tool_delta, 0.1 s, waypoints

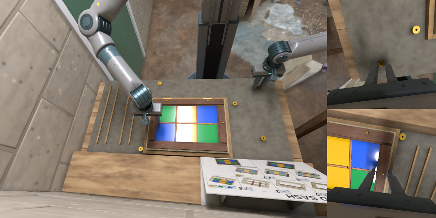R -165 818 344, 0 100 -1, -100 0 8, 47. L 399 843 525, 0 100 1, -100 0 7, 23. Base. Camera 881, -12 89 45, 99 13 0

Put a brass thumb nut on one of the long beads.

R503502470500499501500 L500500500500500501477 B500500500
